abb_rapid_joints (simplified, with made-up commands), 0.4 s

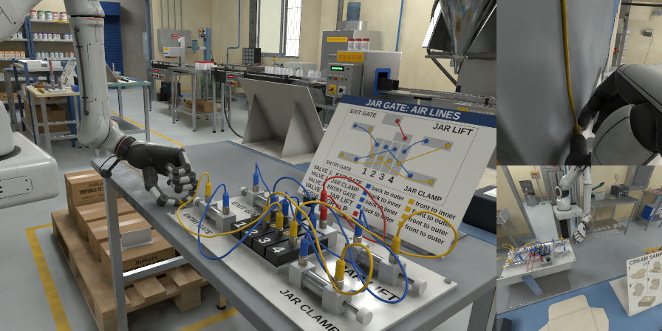R joints -27 47 132 100 -74 -47, 472 -55 7, -6 -82 -57, 100 -8 0, 0, tips 24 52 155, 26 81 157, 9 62 105, -14 57 94, -30 55 84. Torso joints 582. Base. Camera -2 -849 390, 63 72 -29, 76 -65 2
MoveAbsJ [-27.5,46.8,132.3,100.3,-73.9,-47.3], v10, fine, tool0;
g_MoveTo 0.0;
Set_thumb [24.1,51.9,154.6];
Set_index [25.6,81.5,157.2];
Set_middle [8.8,61.7,105.1];
Set_ring [-14.0,57.0,93.7];
Set_little [-30.5,55.3,84.4];
Set_torso [581.7];
Set_base [0.0,0.0,0.0];

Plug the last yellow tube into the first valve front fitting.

MoveAbsJ [-27.3,45.7,132.9,100.5,-73.6,-48.2], v20, fine, tool0;
Set_thumb [27.1,73.6,142.0];
Set_index [30.1,59.5,143.4];
Set_middle [8.9,61.4,96.9];
Set_ring [-13.9,57.3,86.6];
Set_little [-29.0,57.2,77.8];
